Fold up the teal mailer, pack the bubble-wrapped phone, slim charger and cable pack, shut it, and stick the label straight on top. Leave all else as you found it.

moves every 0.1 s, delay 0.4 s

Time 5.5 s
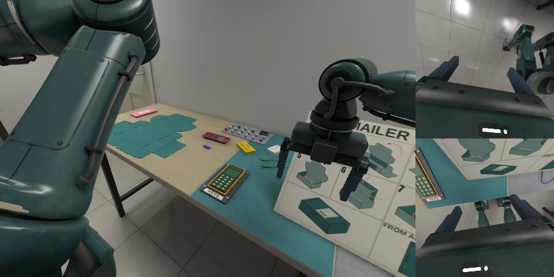C528 R555566320500600499585499447110e597521259 L401557297501600501584500446110e473492317 E533528

hold
R500498500 L500498500
R500493500e500493500 L500493500e500493500
R500487500e500486500 L500487500e500486500
R500481500e500481500 L500481500e500481500
R500476500e500478500 L500476500e500479499
R500474500e499477500 L500474500e500478499
R500478500e500479500 L500478500e500479500
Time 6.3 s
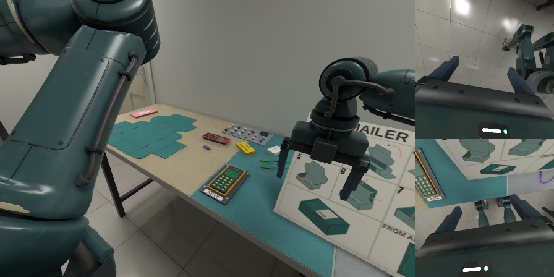C528 R555566320500600499585499447110e597522259 L401556297501600501584500446110e473493317 E533528

R500479500e500479500 L500479500e500479500
R500479500e500479500 L500479500e500479500
R500479500e500479500 L500479500e500479500
R500480500e500480500 L500481500e500480500
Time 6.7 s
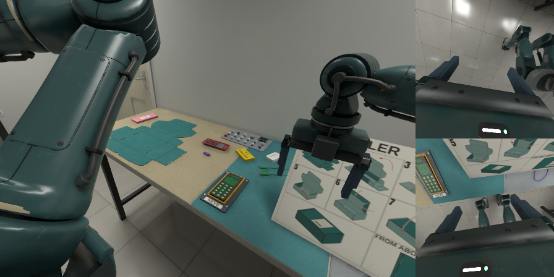C528 R555565320500600499585499447110e597521259 L401555297501600501584500446110e473493317 E533528

R500481500e500481500 L500481500e500481500
R500482500e500481500 L500481500e500481500
R500481500e500481500 L500481500e500481500
R500482500e500481500 L500482500e500481500
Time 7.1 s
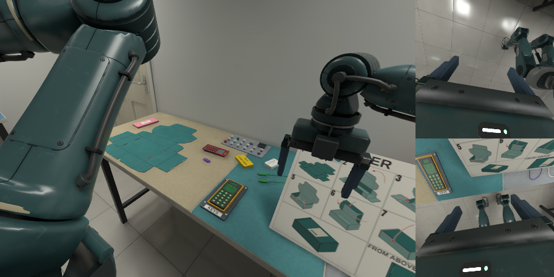C528 R555565320500600499585499447110e597521259 L401555297501600501584500446110e473493317 E533528

R500482500e500481500 L500482500e500481500
R500483500e501482500 L500483500e500481501
R500487500e502484500 L500487500e499482502
R500494500e501491500 L500494500e499489501
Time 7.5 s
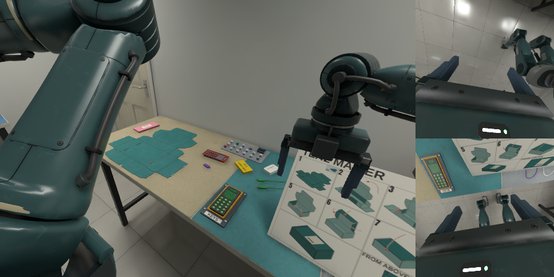C528 R555565320500600499585499447110e597521259 L401555297501600501584500446110e473493316 E533528

hold
hold
hold
hold
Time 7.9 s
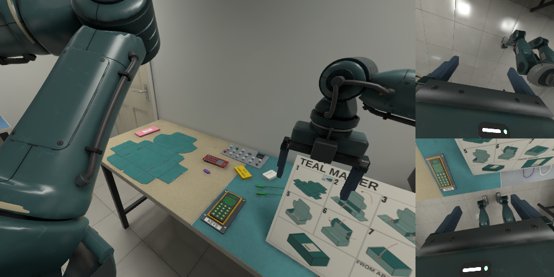C528 R555566320500600500585500447110e597522259 L401557297501600501584500446110e473493317 E533528

R500499500
hold
B500502500
B501504500
B502506500
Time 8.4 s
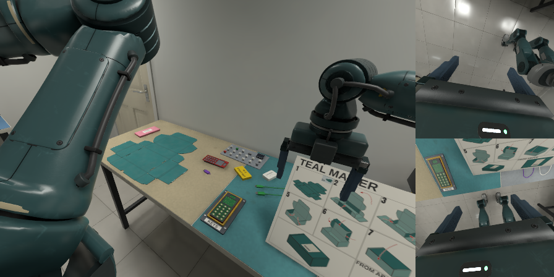C528 R555566320500600499585499447110e597521259 L401557297501600501584500446110e473492317 E533528

B502508499
B502509499
B502511499
B503513500
B504514500
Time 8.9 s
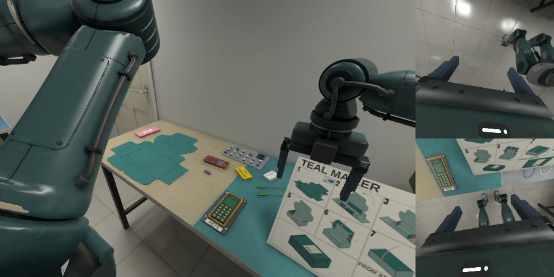C528 R555566320500600499585499447110e597521259 L401557297501600501584500446110e473492317 E533528

B504516499
B504518499
B505519499
B505521499
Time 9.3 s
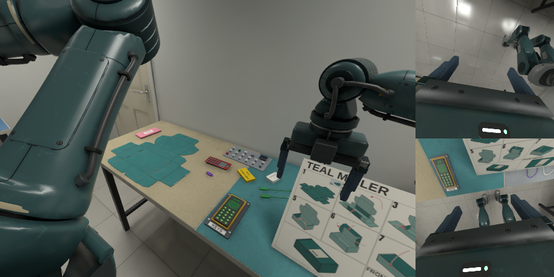C528 R555566320500600499585499447110e597521259 L401557297501600501584500446110e473492317 E533528

B505522498
B506524498
B506525499
B506527499
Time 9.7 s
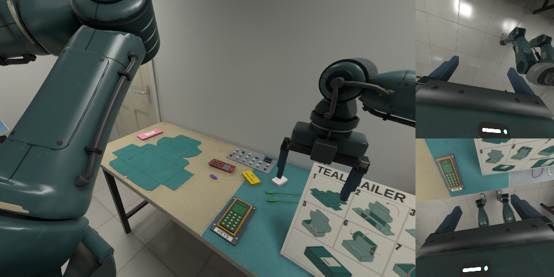C528 R555566320500600499585499447110e597521259 L401557297501600501584500446110e473492317 E533528

B507528499
B507529498
B507530498
B508532498
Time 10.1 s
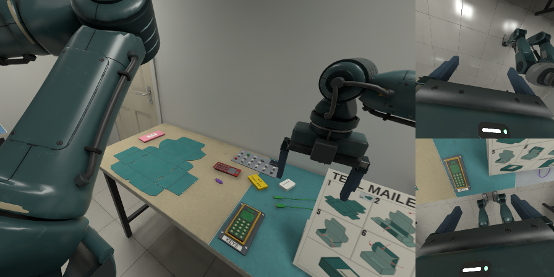C528 R555566320500600499585499447110e597521259 L401557297501600501584500446110e473492317 E533528

B508533499
B508534498
B508535498
B509536498
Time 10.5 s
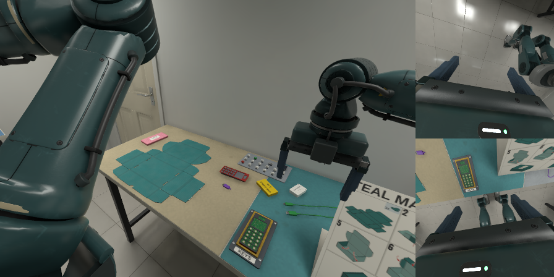C528 R555566320500600499585499447110e597521259 L401557297501600501584500446110e473492317 E533528

B509536498
B509537498
B509538498
B509538498
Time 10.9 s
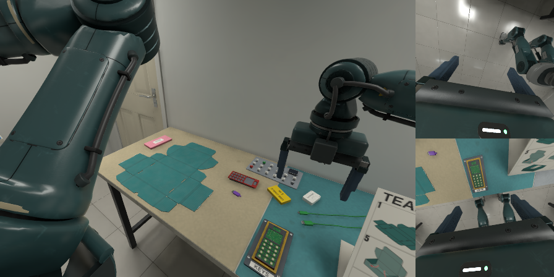C528 R555566320500600499585499447110e597521259 L401557297501600501584500446110e473492317 E533528

B509538498
B509539498
B510540498
B510540498
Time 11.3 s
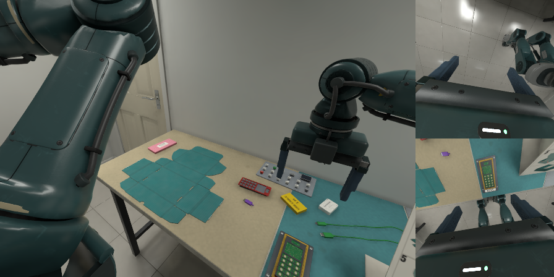C528 R555566320500600499585499447110e597521259 L401556297501600501584500446110e473492317 E533528

B510540498
B509540498
B509541497
B510541497
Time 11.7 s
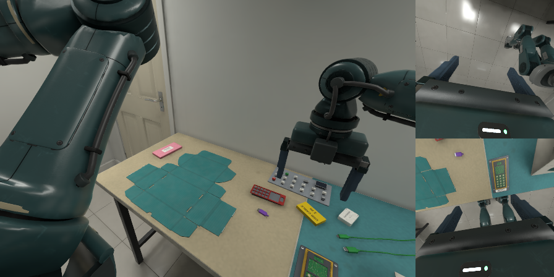C528 R555566320500600499585499447110e597521259 L401557297501600501584500446110e473492317 E533528

B510540498
B510540498
B509539498
B509539498
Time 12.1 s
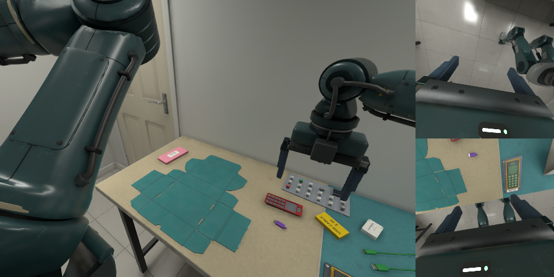C528 R555566320500600499585499447110e597521259 L401557297501600501584500446110e473492317 E533528

B509539498
B510539498
B509538498
B509537498
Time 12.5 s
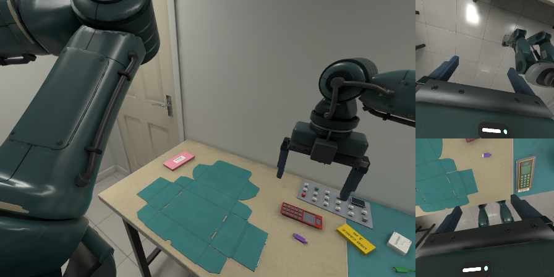C528 R555566320500600499585499447110e597521259 L401557297501600501584500446110e473492317 E533528

B509536498
B509535498
B508534498
B508534498
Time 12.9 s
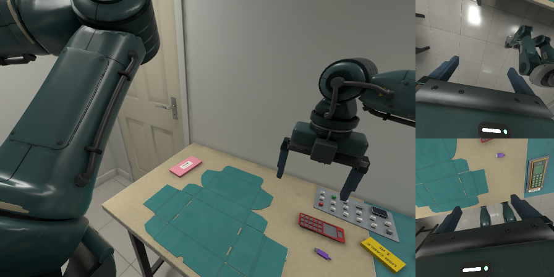C528 R555566320500600499585499447110e597521259 L401557297501600501584500446110e473492317 E533528

B508533498
B507531498
B507530499
B507529499
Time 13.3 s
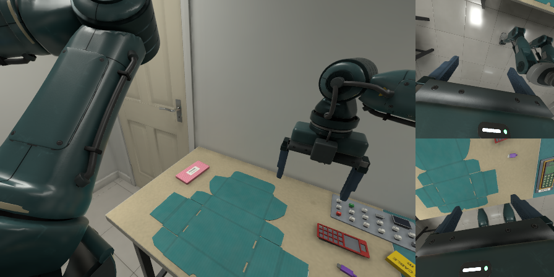C528 R555566320500600499585499447110e597521259 L401557297501600501584500446110e473492317 E533528

B507528499
B506527498
B506525498
B506523499
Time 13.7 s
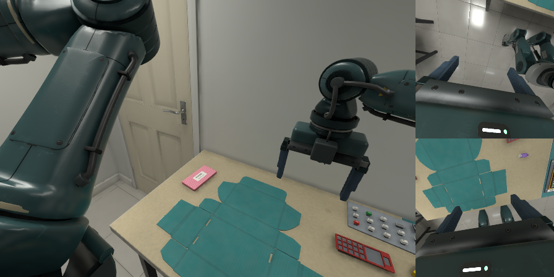C528 R555566320500600499585499447110e597521259 L401557297501600501584500446110e473492317 E533528

B505522499
B505521499
B505519499
B504517499
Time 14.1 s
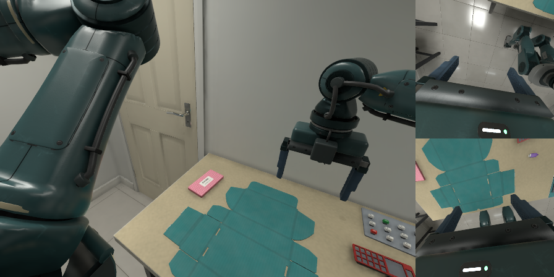C528 R555566320500600499585499447110e597521259 L401557297501600501584500446110e473492317 E533528

B504516499
B503514499
B503512499
B503511500
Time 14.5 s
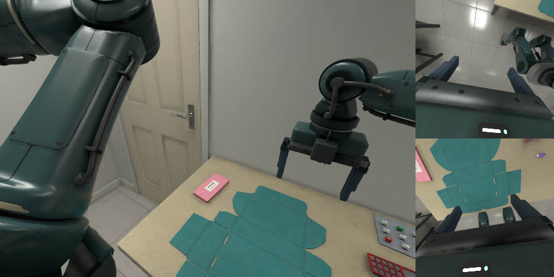C528 R555566320500600499585499447110e597521259 L401557297501600501584500446110e473492317 E533528

B502509500
B501507500
B501505499
B501504499
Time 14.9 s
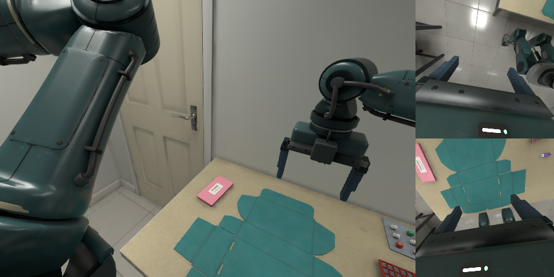C528 R555566320500600499585499447110e597521259 L401557297501600501584500446110e473492317 E533528

hold
hold
hold
hold
